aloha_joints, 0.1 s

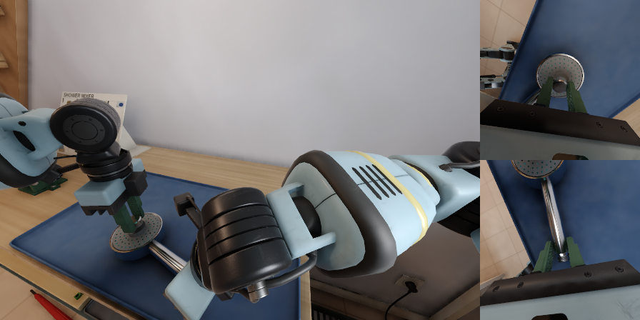R joints 137 14 -89 122 -102 71 -127, 406 80 28, 26 39 -88, 85 -53 1, 27. L joints 147 48 -94 109 106 -96 153, 495 228 70, 0 1 -100, 100 3 0, 27. Torso joints 241. Base. Camera 255 0 347, 88 0 -48, 0 -100 0
[2.568, 0.840, -1.646, 1.901, 1.852, -1.680, 2.671, 0.24, 2.396, 0.246, -1.545, 2.124, -1.781, 1.237, -2.211, 0.25, 0.241, 0.000, 0.000, 0.000]

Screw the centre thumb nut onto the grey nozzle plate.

[2.561, 0.842, -1.648, 1.906, 1.845, -1.673, 2.673, 0.00, 2.396, 0.246, -1.545, 2.124, -1.781, 1.238, -2.209, 0.00, 0.241, 0.000, 0.000, 0.000]
